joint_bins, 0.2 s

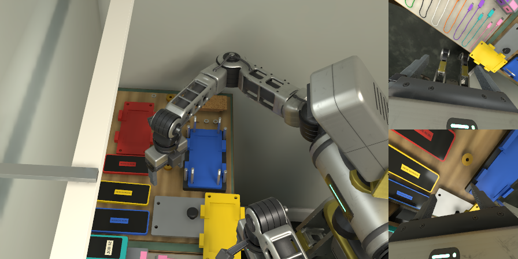R joints 75 67 -73 106 -94 95 -75, 418 -326 917, -1 0 -100, -92 -40 1, 84. L joints 109 30 -81 111 -67 101 -95, 346 75 1076, 0 0 -100, 0 -100 0, 110. Torso joints 379. Base. Camera 655 486 2103, -23 -60 -76, -95 31 4

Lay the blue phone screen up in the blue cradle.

132 106 127 105 124 132 97 195 128 128 128 128 128 128 128 255 128 128 128 128
